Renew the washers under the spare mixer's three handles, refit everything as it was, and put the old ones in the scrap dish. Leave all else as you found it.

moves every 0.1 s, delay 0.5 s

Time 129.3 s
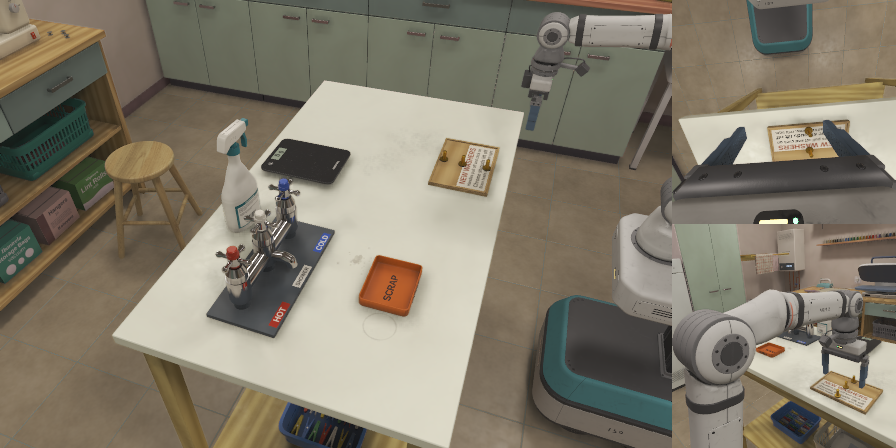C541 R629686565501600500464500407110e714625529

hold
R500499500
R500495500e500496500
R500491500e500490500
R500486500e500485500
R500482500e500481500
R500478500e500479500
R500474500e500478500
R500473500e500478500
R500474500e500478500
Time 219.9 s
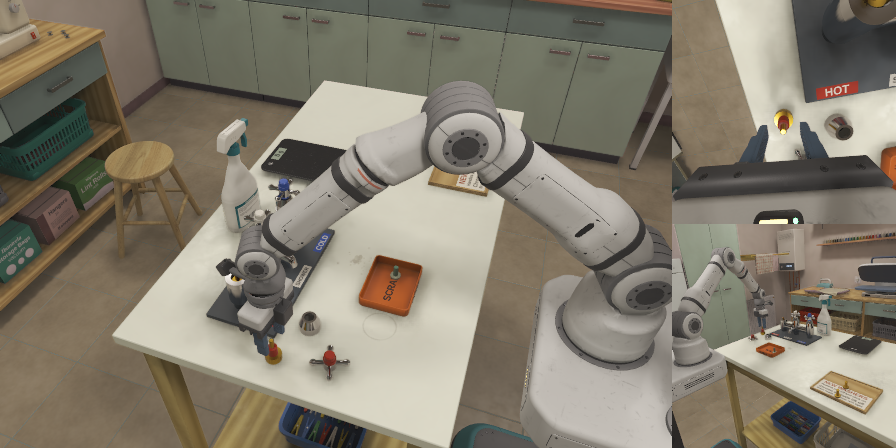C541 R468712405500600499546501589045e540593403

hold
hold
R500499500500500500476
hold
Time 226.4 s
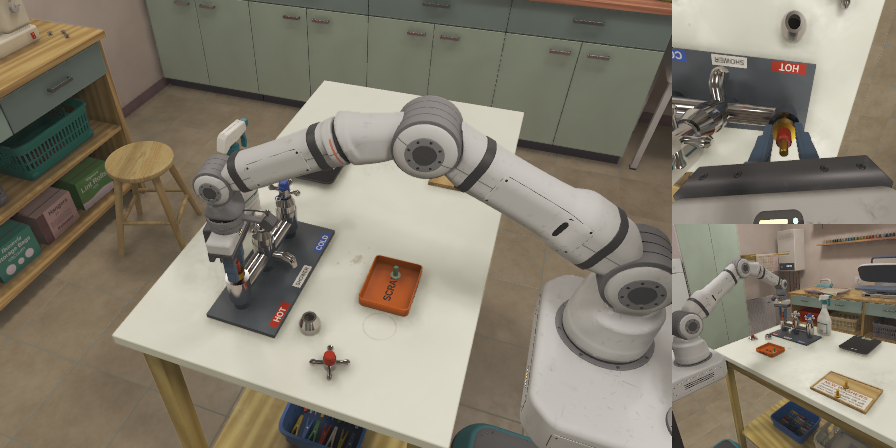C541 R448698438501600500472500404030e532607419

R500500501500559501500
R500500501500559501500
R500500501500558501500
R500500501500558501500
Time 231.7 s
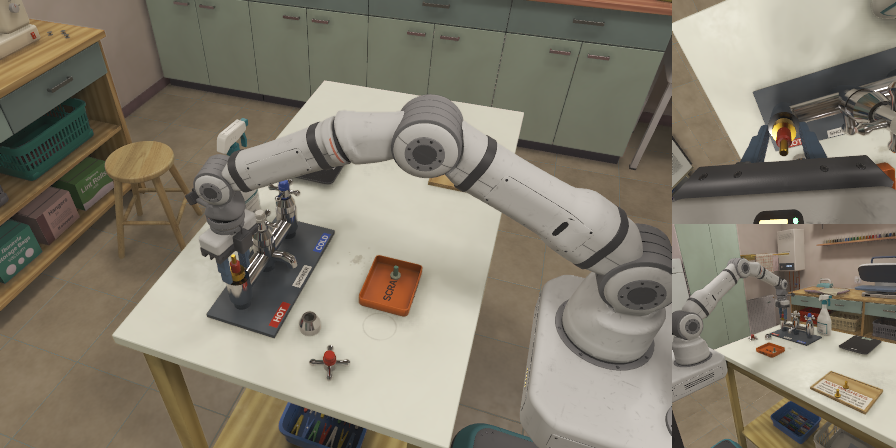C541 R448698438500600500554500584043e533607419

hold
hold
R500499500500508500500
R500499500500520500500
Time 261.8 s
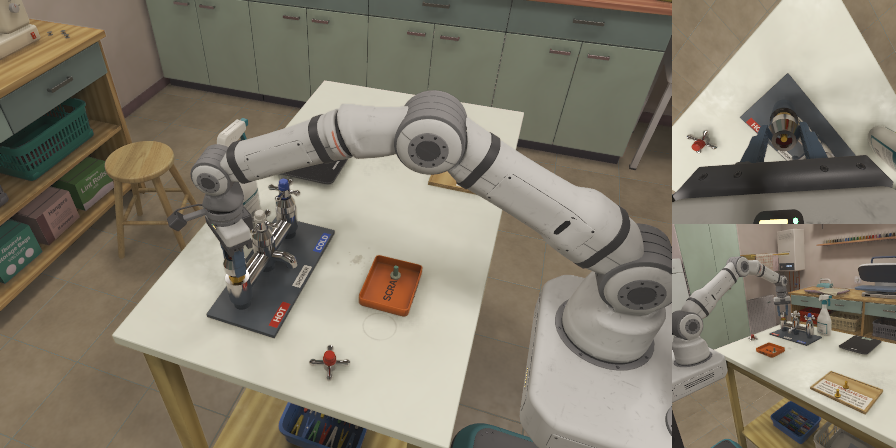C541 R448694438501600500446501584043e534605419

hold
hold
R500500500
hold
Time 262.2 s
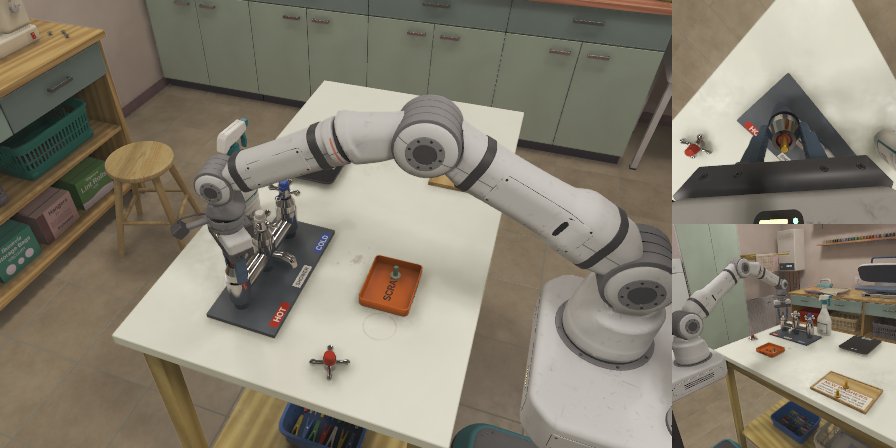C541 R448698438500600500446500584043e533607419

hold
R500500500500500500517
hold
hold
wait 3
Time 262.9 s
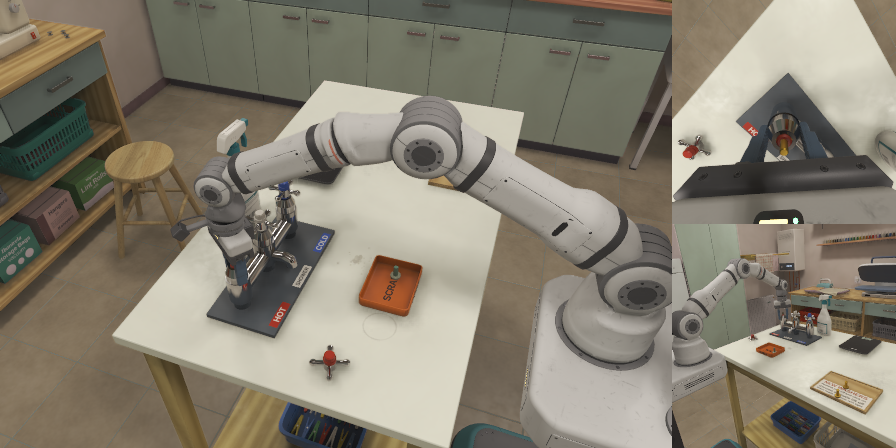C541 R448699438501600500446500584043e532607419

R501498500
R501491500
R501481500
R504469499500498500500
R511464499500497500489
R524473499500496500500
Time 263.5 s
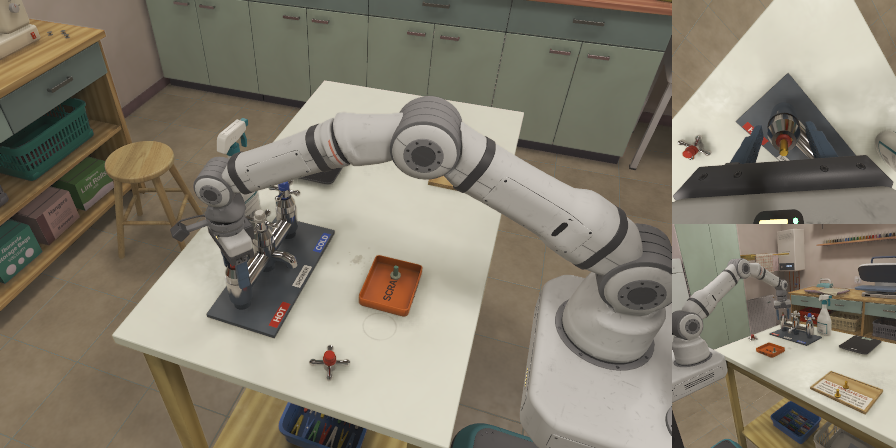C541 R448699438501600500446501584060e532607419

R535489497500496500500
R541506491500496500500
R543517483500497500500
R542523475500497500500
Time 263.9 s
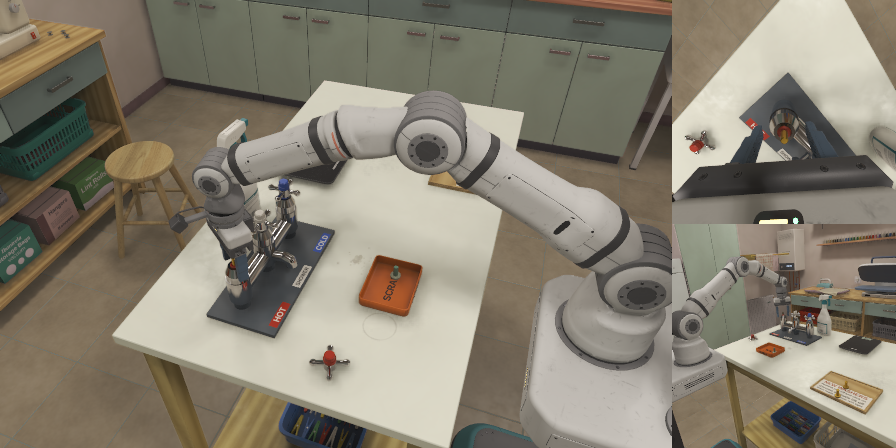C541 R449692438501600500446501584060e534604418

R539524469500496499500
R535524464500496499500
R533524462500496500500
R531524461500496500500
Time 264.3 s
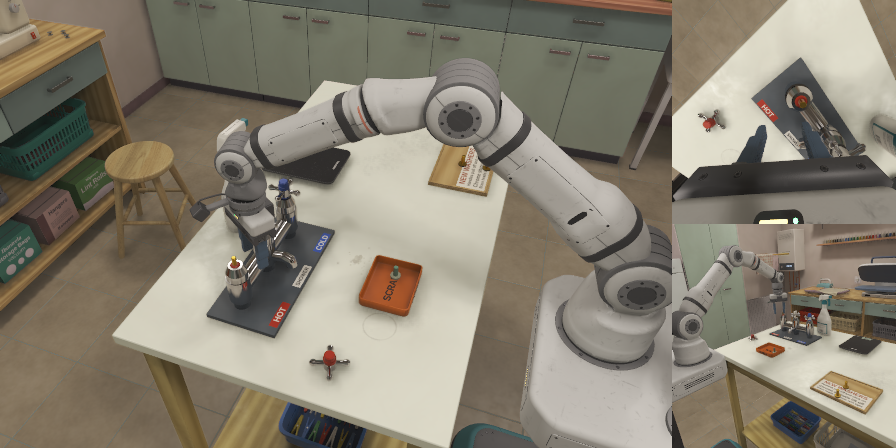C541 R461687436500600500441500581049e544591417

R530523461500496500500
R527522463499496500500
R524519467499497500500
R517513476500498499500
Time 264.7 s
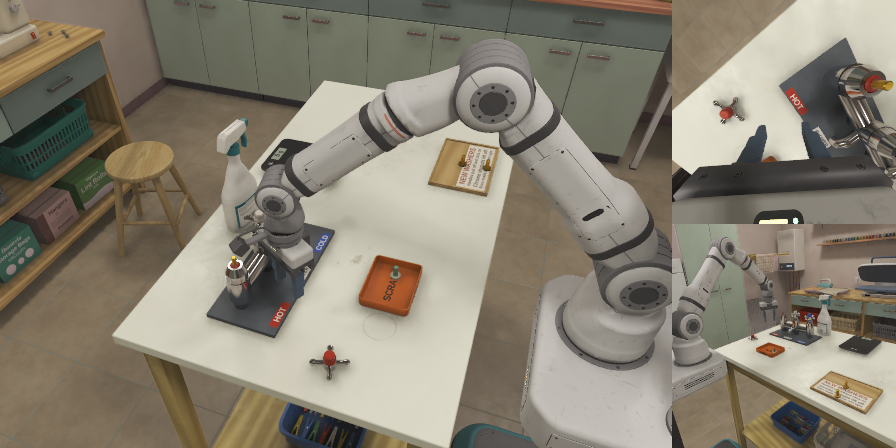C541 R477697424500600500437500578049e551583411

R511508485500499499500
R505504493
hold
hold
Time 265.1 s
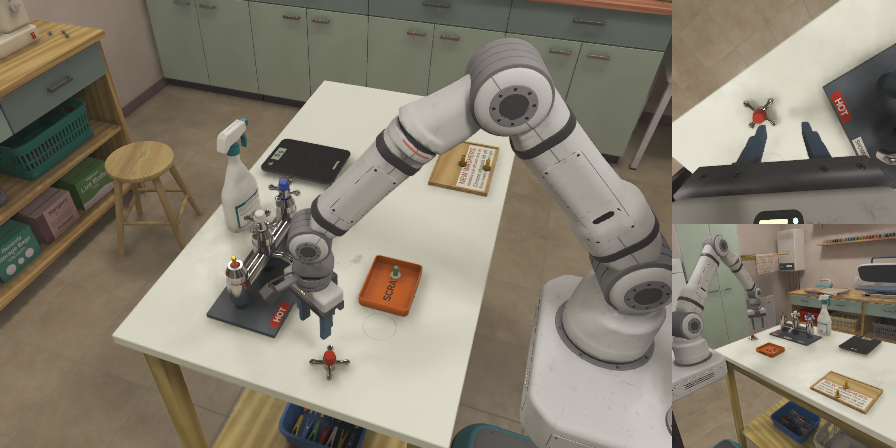C541 R490706408500600500433500574049e553580404

R500500500
hold
hold
hold
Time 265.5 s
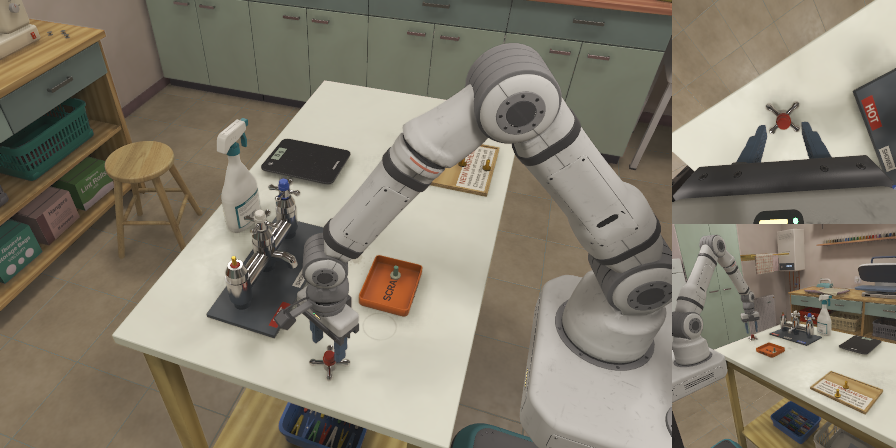C541 R495710401501600500431500572049e553580400

R500508499500499501500
R500517499
R500523500
R499523500
R500519500
R500514500
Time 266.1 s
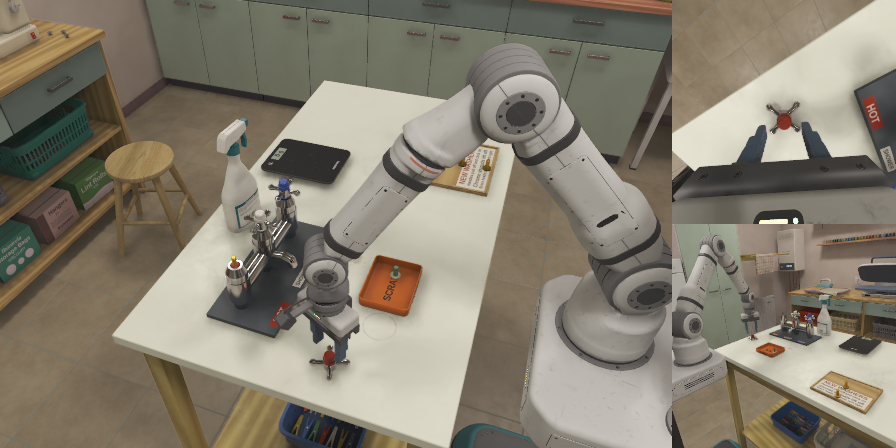C541 R495711401501600500431500572049e553580400

hold
R500502500
hold
R501500500500500500468
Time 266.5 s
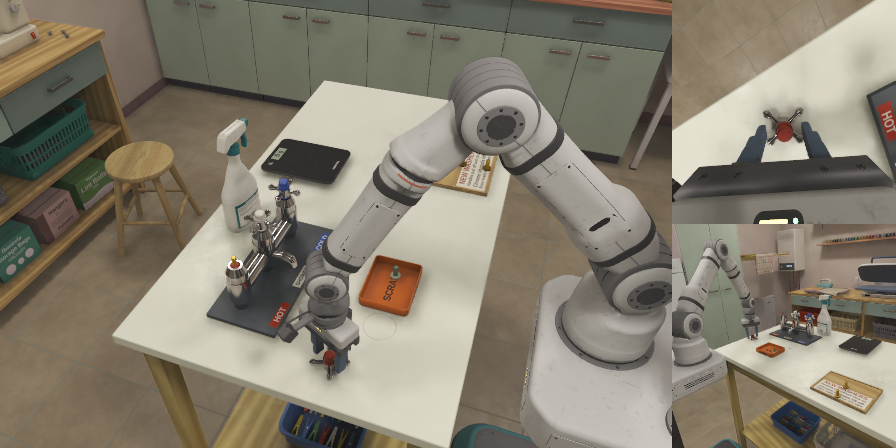C541 R495720401500600500431500572049e548584400

hold
hold
hold
hold
hold
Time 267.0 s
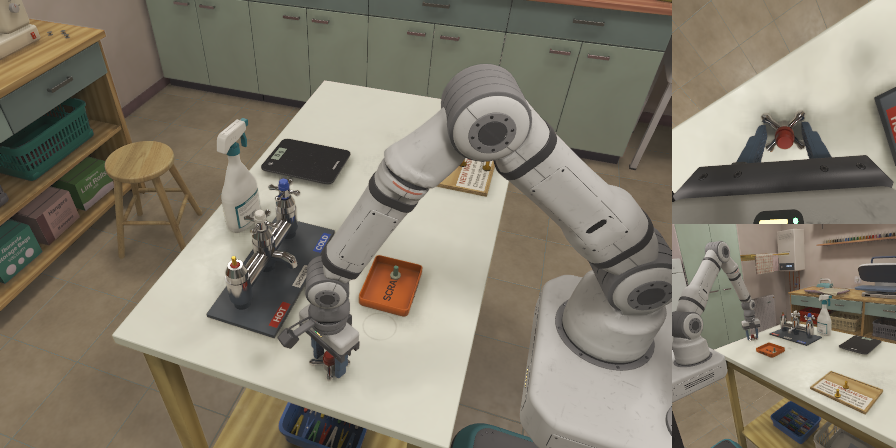C541 R495723401500600500431500572049e546586400

hold
hold
R499492500500499500500
R498483501500497500500
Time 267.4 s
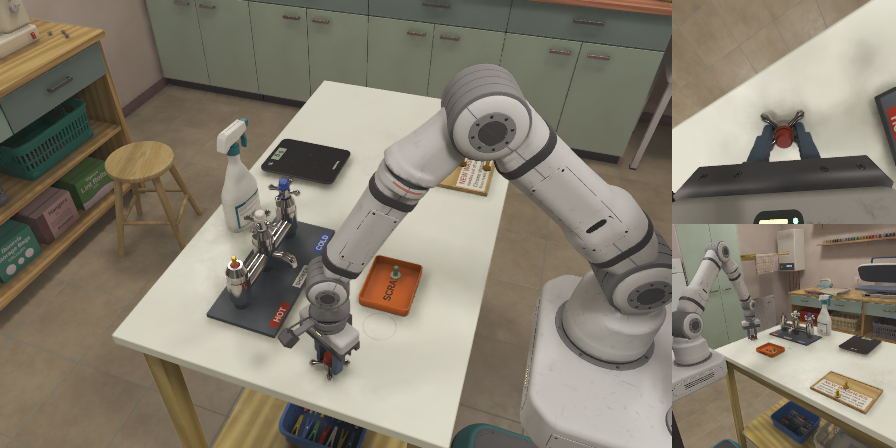C541 R495723401500600500431500572032e546586400

R494475504500492500500
R490472508500487500500
R483472514500484500500
R477474519500482500500
R473476522500481500500
R471477523500481500500
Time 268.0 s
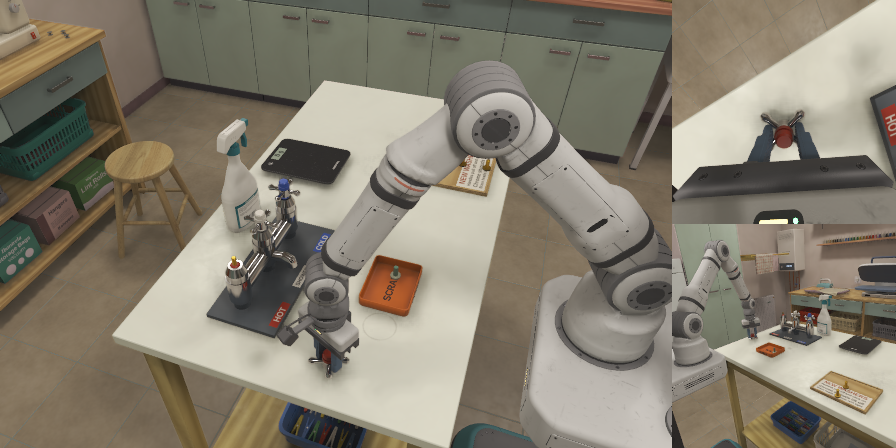C541 R494719401500600500429500571031e548585400

R470477523501481500500
R470476524501481500500
R470476524500481500500
R470476524500482500500
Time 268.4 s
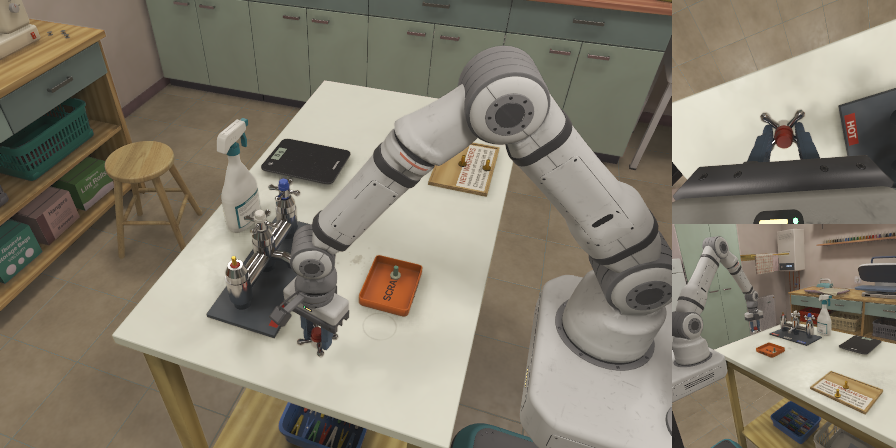C541 R488708406500600500416500554031e551582403

R470477523500481501500
R470477523501481501500
R471476523501481500500
R471477524500481500500
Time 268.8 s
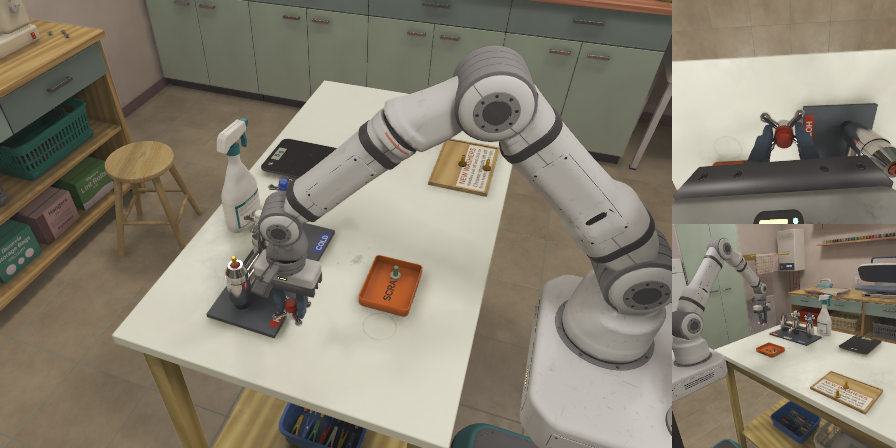C541 R476699416500600500404500529031e549584407

R472480522500481500500
R475484520500482500500
R481492515501484500500
R486501511500487501500
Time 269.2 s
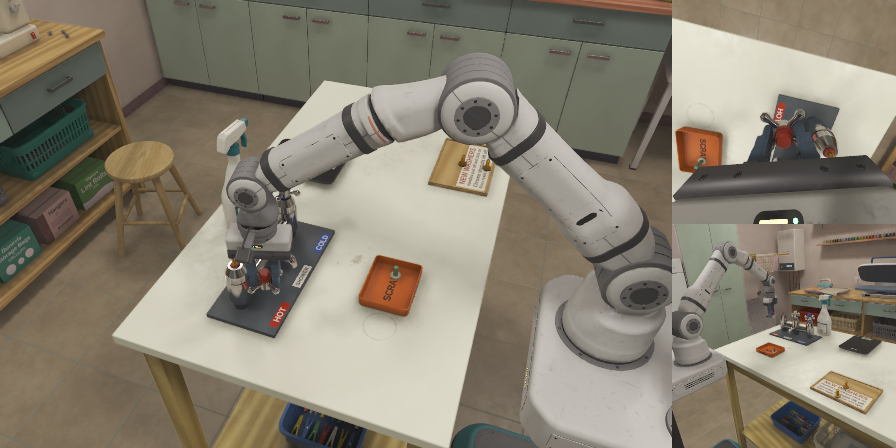C541 R463689425500600500400500502031e545588412

R492507506500490501500
R497508502500494500500
R500505500501497500500
hold
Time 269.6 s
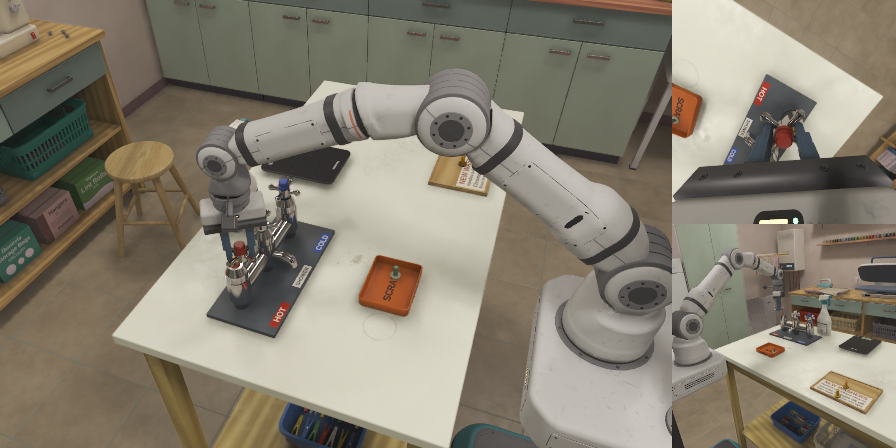C541 R452681435501600499403500475031e539596416

hold
hold
hold
R500501500
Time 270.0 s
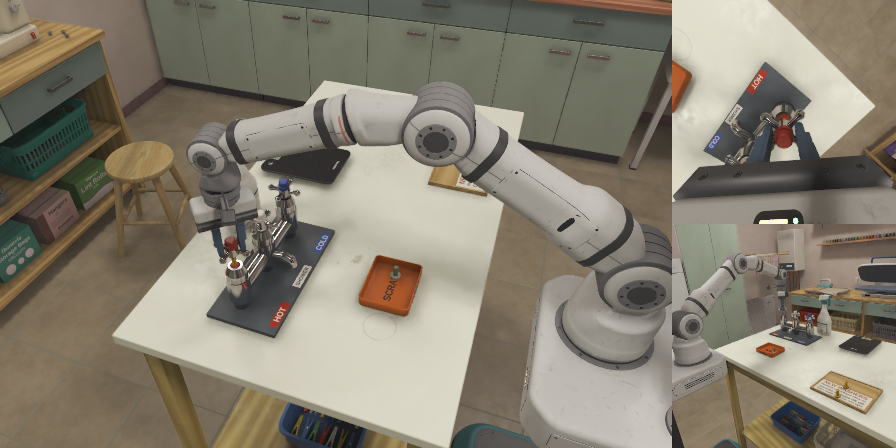C541 R448683438500600500408500461031e536601418

R500503501
R500504501
R500505501
R500505500
R500505500
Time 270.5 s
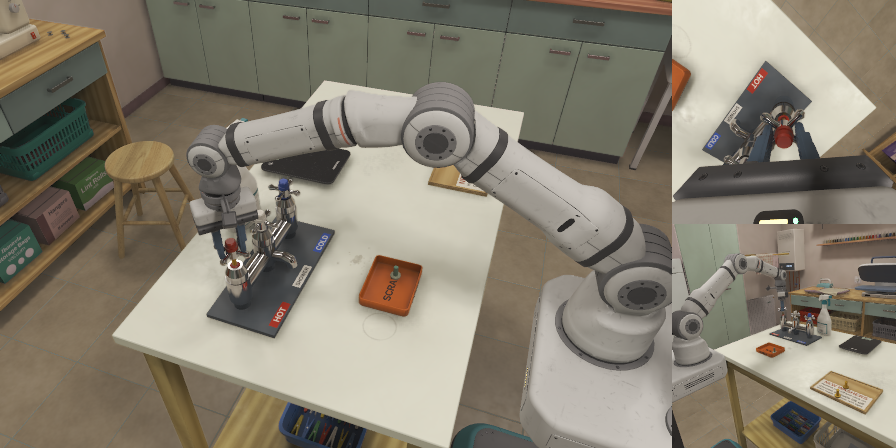C541 R448683438500600500408500460031e536601418

R500505500
R500507500
R500509501
R500506501
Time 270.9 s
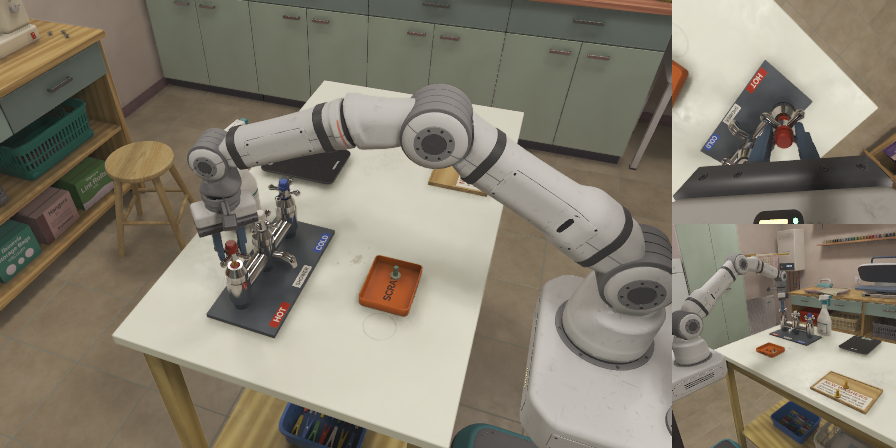C541 R448685438500600500408500460031e535602418

R500505501
R499505500
R499507500
R499509500500500500500
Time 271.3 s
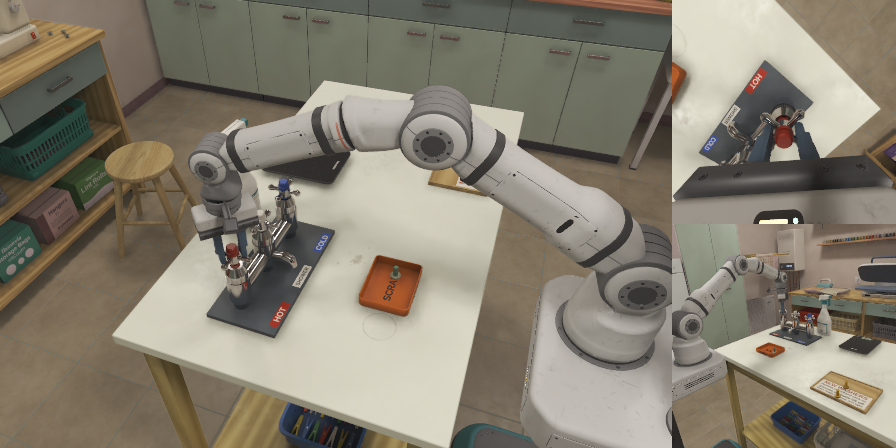C541 R448687438500600500408500460031e535603418

R500511500
R500513500
R499513501
hold
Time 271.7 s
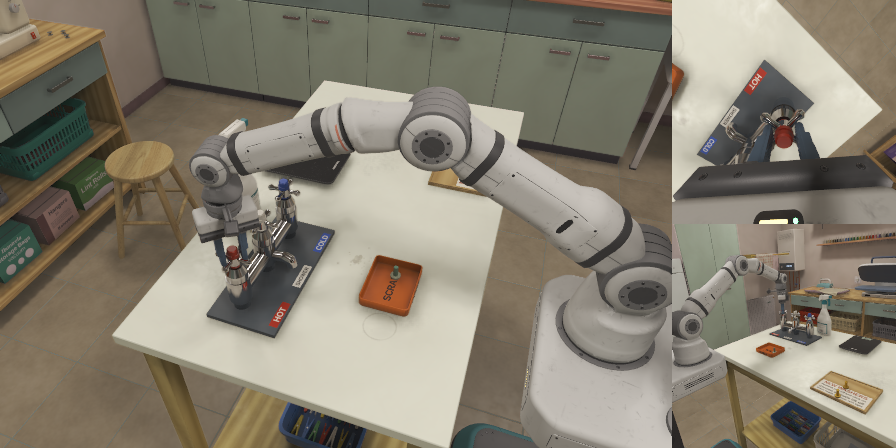C541 R448688438500600500408500460031e535603418

hold
R499509501
R499505501
R499501501
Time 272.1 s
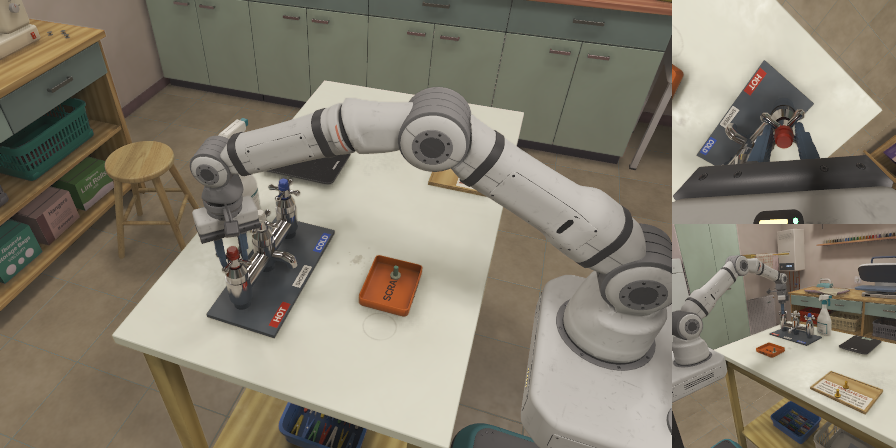C541 R448689438500600499408500460031e534604419

R499498501
hold
hold
hold
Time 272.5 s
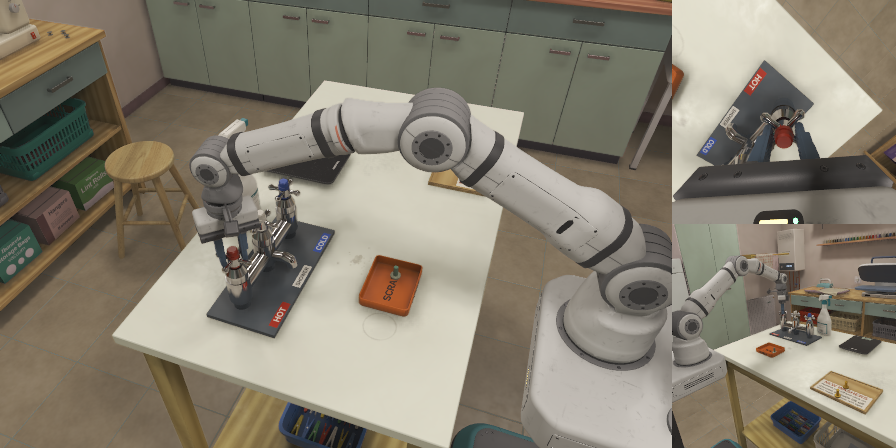C541 R448689438500600499408500460031e534604419

hold
hold
R500499500500500500500
hold
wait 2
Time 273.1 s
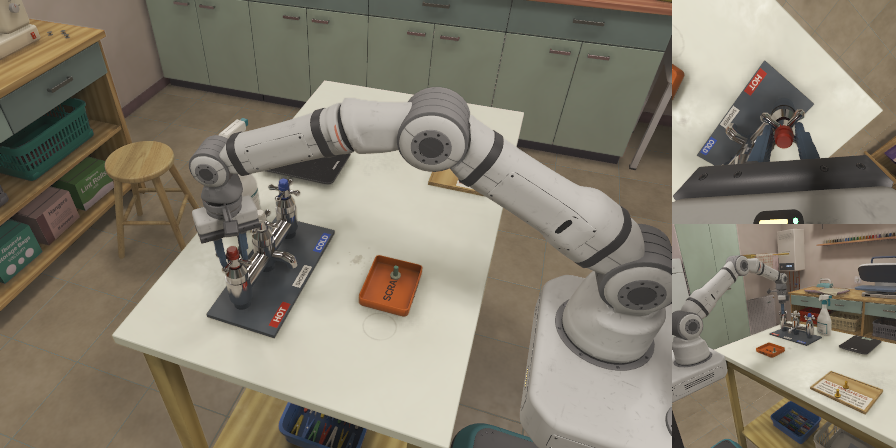C541 R448689438501600499408500460031e534604419

R500500500500500500519
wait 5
R500496500
R500486500501500501500
R500478501501502501500
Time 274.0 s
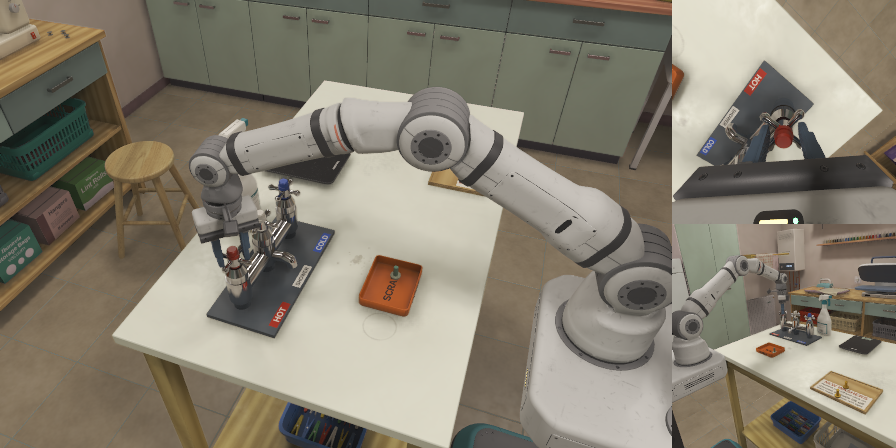C541 R448689438500600499408500460044e534604419

R501480502500509500500
R502487504500515500500
R502493507500519500500
R504494509500520500500
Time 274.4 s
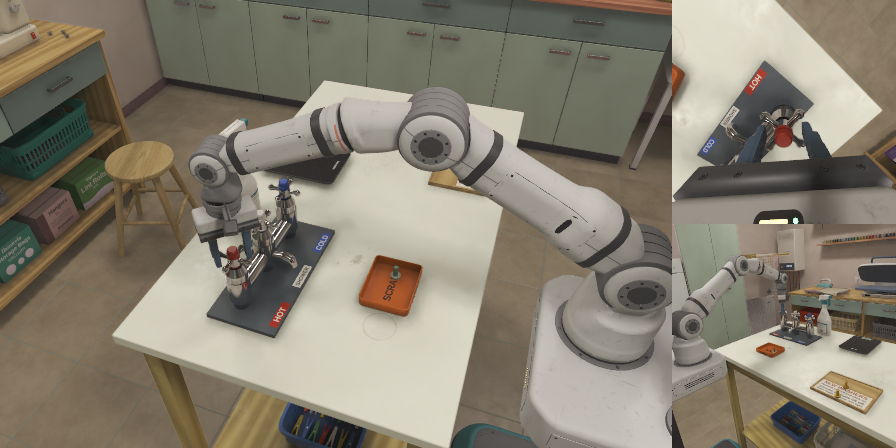C541 R448688438500600499408500460050e534603419

R504496510499520500500
R504497511499519500500
R505498512500519500500
R506498513500520500500
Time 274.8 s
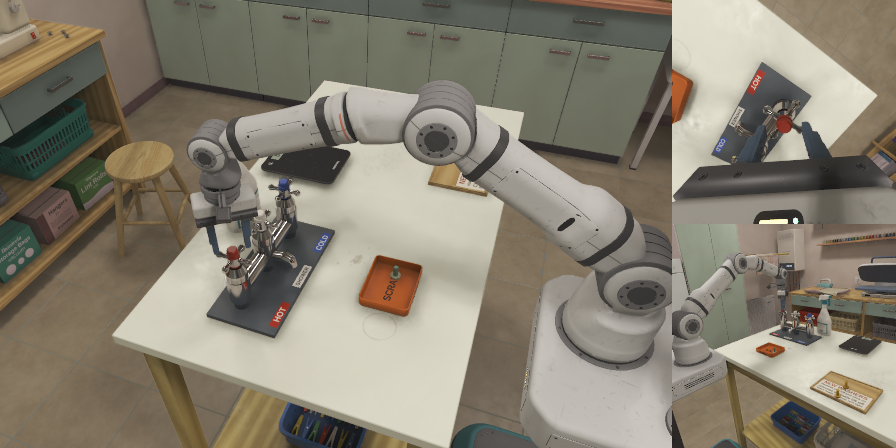C541 R448681439500600500404500473050e536601418

R506499513500520500500
R505499513500520500500
R505499513500520500500
R505498513500520500500
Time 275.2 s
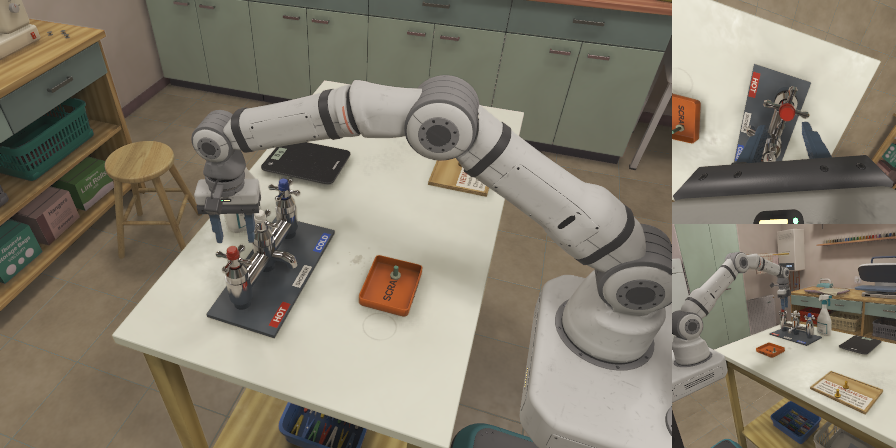C541 R450679444500600499400500502050e537600420

R506498513500519500500
R506498513500519500500
R505499513500519500500
R505498513500520500500
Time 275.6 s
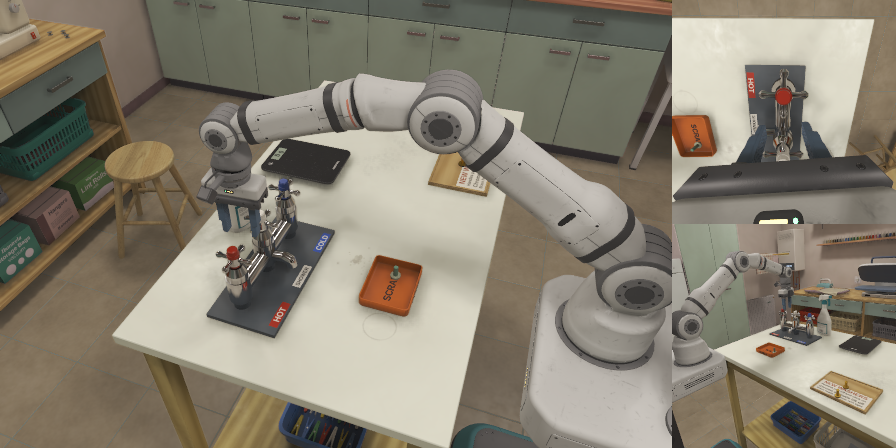C541 R452679449500600500405500530050e539599423

R505498513500520500500
R506498513500520500500
R506498513500519500500
R505498512500519500500
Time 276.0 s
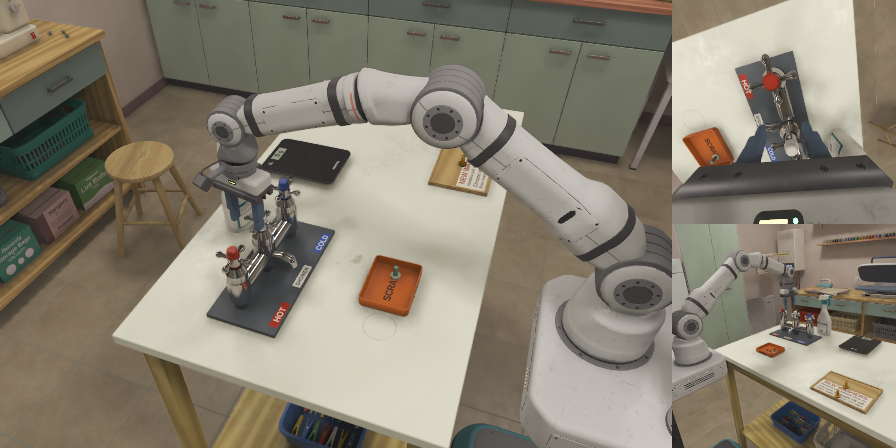C541 R455678454500600500417500556050e540598425

R504499511500518500500
R504499510500515500500
R503499507500510500500
R502499504500506500500
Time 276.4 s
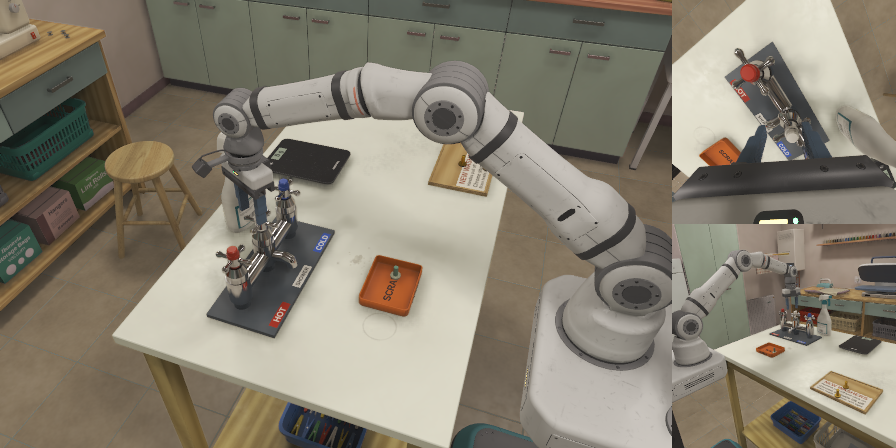C541 R457678460500600500436500577050e541598428

R501499502500503500500
hold
hold
hold
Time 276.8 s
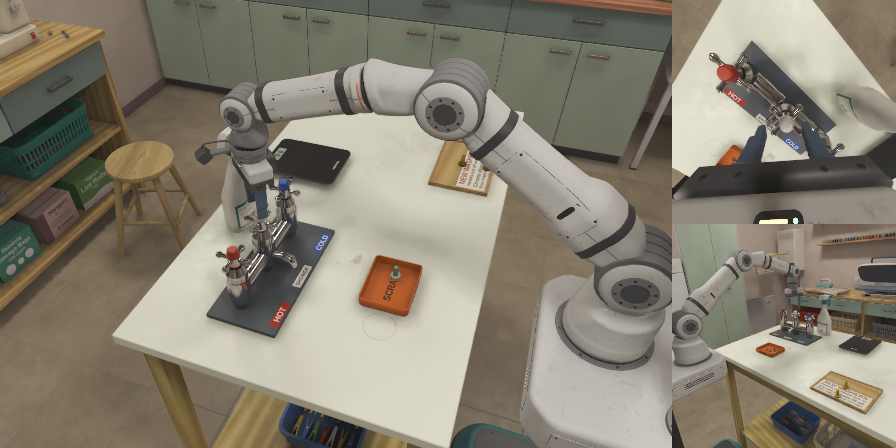C541 R458677464500600500456500590050e542598430

hold
R500508500
R499517500
R499524500
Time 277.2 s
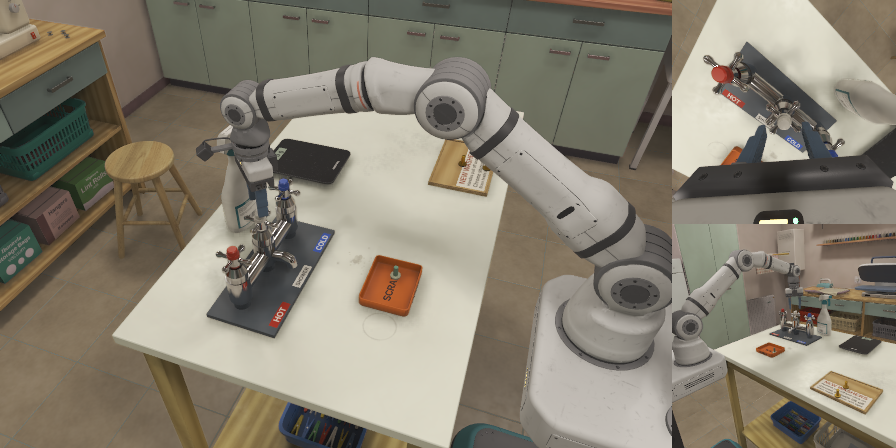C541 R459677465500600500460500592050e542598431

R500524500
R501519500
R500513500
R500506500
hold
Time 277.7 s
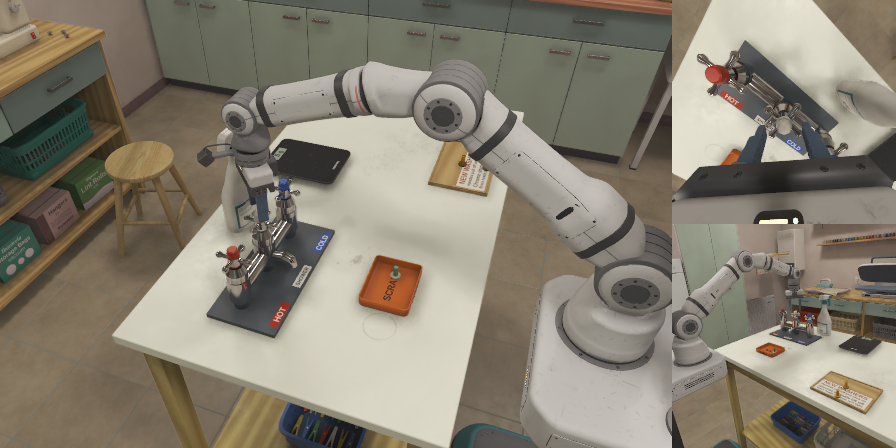C541 R458681465500600500460500592050e542599431

hold
R501500500500500500467
hold
R500500500
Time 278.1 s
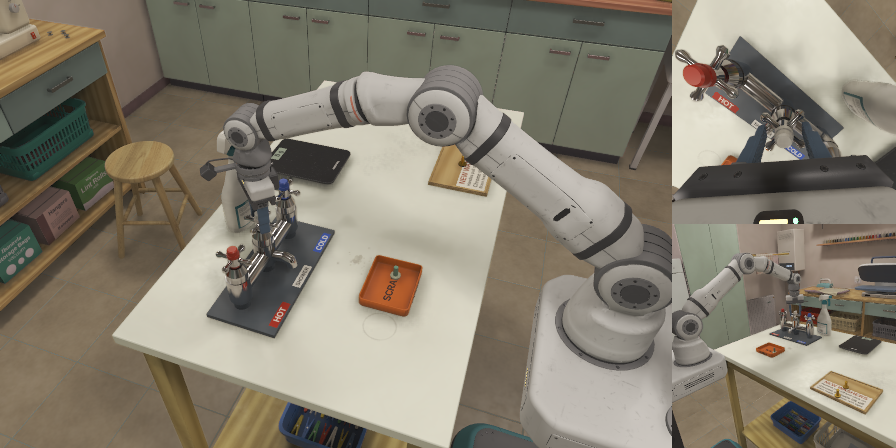C541 R458689465500600500460500592050e540601431

hold
hold
hold
hold
hold
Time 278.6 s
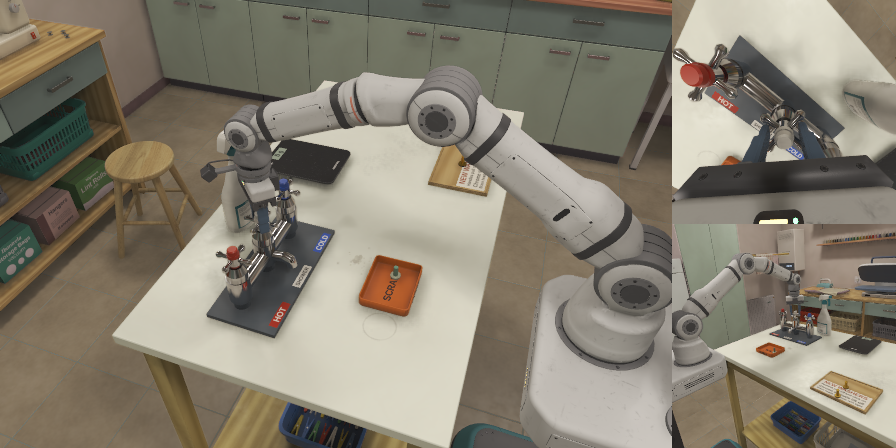C541 R459689465500600500460500592036e540601431

R500494500
R500489500
R500482500500501500500
R502480499500503500500
R510486498500506500500
R520492497500509500500
R533503497500510500500
